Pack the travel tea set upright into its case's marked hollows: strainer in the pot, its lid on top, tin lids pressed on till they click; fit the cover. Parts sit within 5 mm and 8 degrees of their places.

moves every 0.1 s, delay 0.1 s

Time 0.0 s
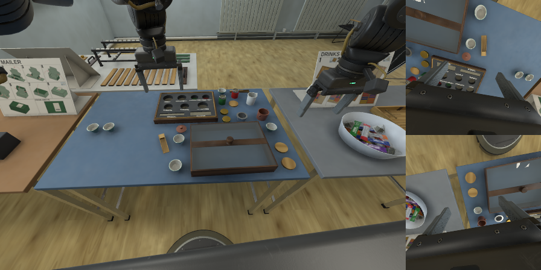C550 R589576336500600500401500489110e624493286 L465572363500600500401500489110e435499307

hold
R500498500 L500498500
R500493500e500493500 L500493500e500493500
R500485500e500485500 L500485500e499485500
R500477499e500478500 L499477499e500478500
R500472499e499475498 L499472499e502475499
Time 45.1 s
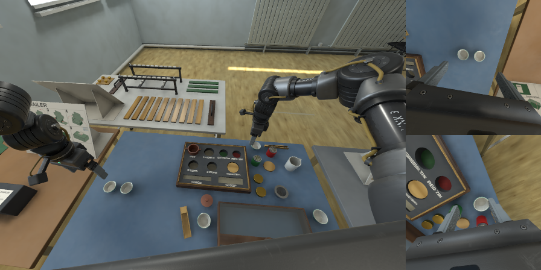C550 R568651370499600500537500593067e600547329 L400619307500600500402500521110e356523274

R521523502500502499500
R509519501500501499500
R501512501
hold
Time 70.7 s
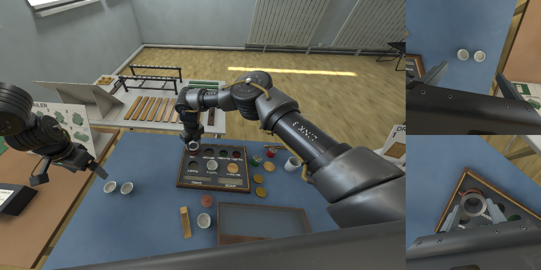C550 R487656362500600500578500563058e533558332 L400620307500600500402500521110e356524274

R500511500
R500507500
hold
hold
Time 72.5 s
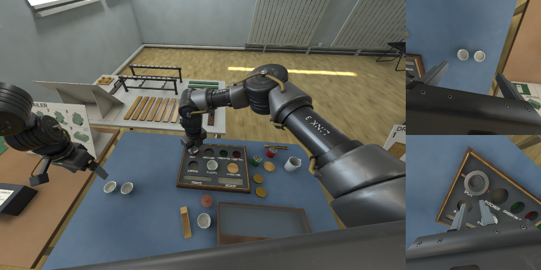C550 R491650346500600501578499563028e545553335 L400620307500600500402500521110e356524274

R515500442
R515503443
R516506442499499500500e503506500
R516508444e495502499
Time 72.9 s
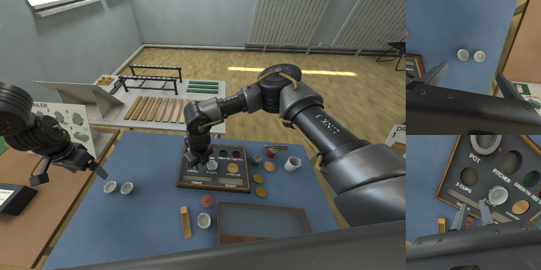C550 R498650321500600501578499563028e550556336 L400620307500600500402500521110e356524274

R515511446e490506498
R514514450e489514498
R510517462e490520497
R507521475499500500500e493521497
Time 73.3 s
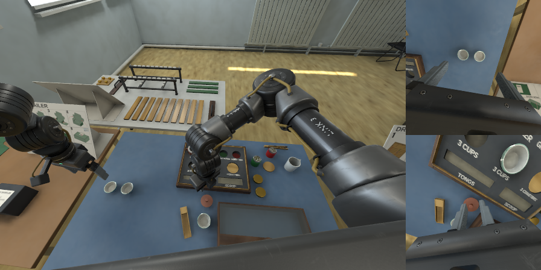C550 R502655304500600501577500563028e546560335 L400620307500600500402500521110e356524275

R504519488
R502514495
R500508499
hold
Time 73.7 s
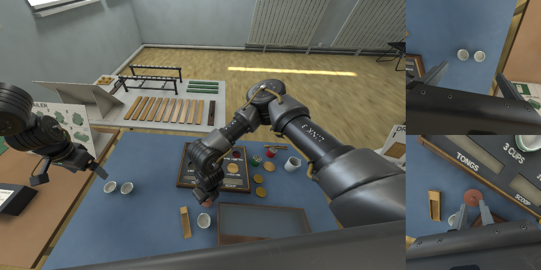C550 R504661299500600500577500563028e545565334 L400620307500600500402500521110e356524274

hold
hold
R500505501
R500512500
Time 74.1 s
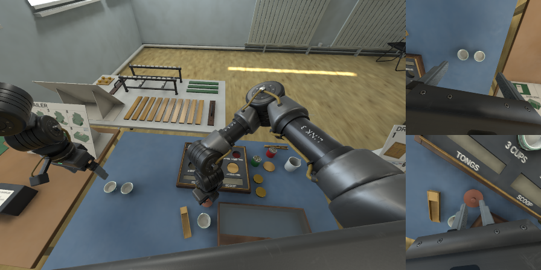C550 R504662299500600500577500563028e545566334 L400620307500600500402500521110e356524274

R500517500
R500518500
R500514500
R500510500
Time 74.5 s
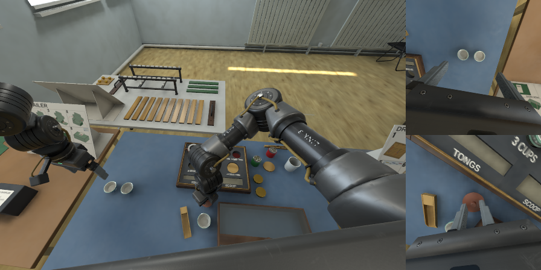C550 R504668299500600500577500563028e546571333 L400620307500600500402500521110e356524274

hold
hold
hold
R500500500500500500482
hold
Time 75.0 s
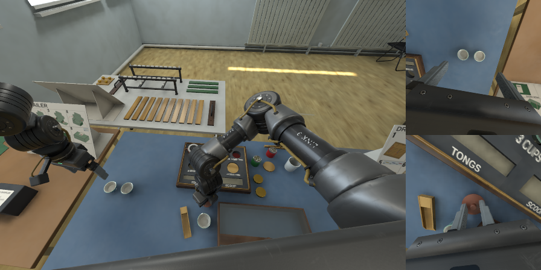C550 R503670299500600500577500563028e546572333 L400620307500600500402500521110e356524274

hold
R500500499
hold
hold
R500500500500500500496
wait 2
R500492500
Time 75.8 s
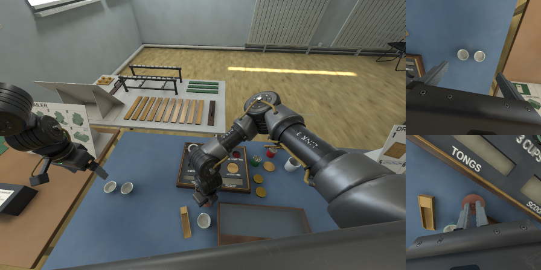C550 R503670299500600500577500563013e545572333 L400620307500600500402500521110e356524274

R500483502
R497471511
R495464522
R491462536
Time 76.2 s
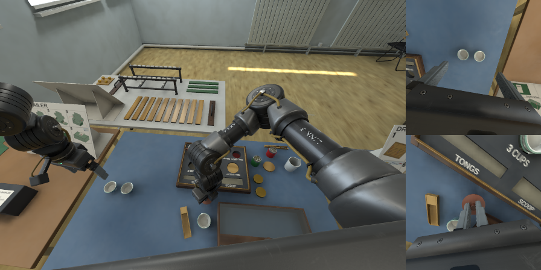C550 R502660303500600500577500563013e547564335 L400620307500600500402500521110e356524275

R488467545
R486474552
R485479554e502475501
R485483556
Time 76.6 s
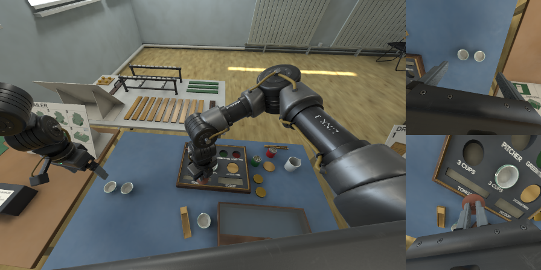C550 R497649322500600499577500563013e549552336 L400620307500600500402500521110e356524274

R485487556
R485491556
R484494558
R485499555
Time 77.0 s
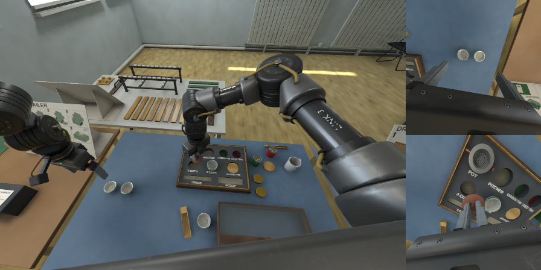C550 R491644345500600499577501563013e545548335 L400620307500600500402500521110e356524274

R486504550501499500500
R490511538
R494516526
R497517513
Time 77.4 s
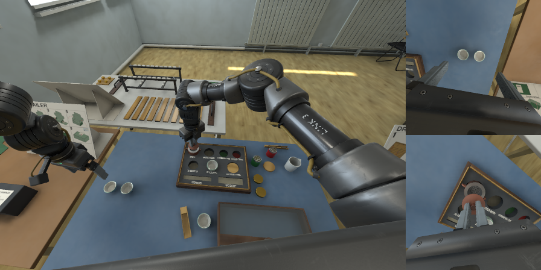C550 R487648361500600499577500564013e535552332 L400620307500600500402500521110e356524274

R499514504
R500509500
hold
hold
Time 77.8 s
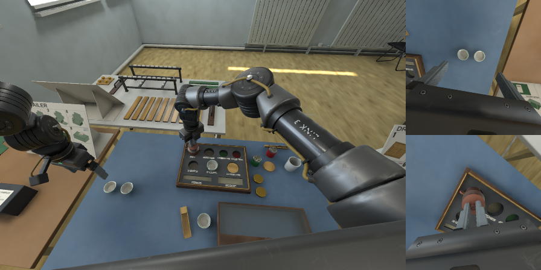C550 R487652362500600500577500564013e533555332 L400620307500600500402500521110e356524274

hold
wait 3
R500503500
R500507500
R500510500
